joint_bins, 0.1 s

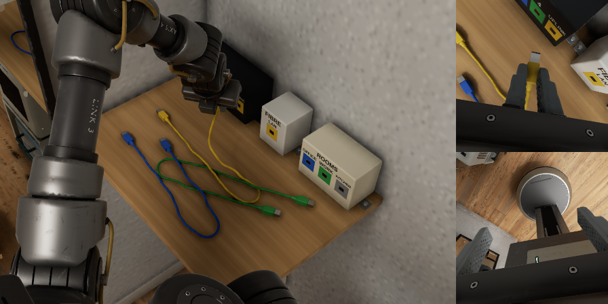R joints 155 -3 -98 101 -57 60 -152, 312 50 364, 0 0 -100, 0 -100 0, 110. L joints -6 130 -50 103 -27 -1 -2, 284 801 118, 13 48 -87, 97 -26 0, 14. Torso joints 725. Camera 275 -159 1002, 2 68 -73, 100 -2 2

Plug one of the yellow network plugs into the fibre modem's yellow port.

128 128 128 128 128 128 128 255 130 128 127 132 135 126 112 1 128
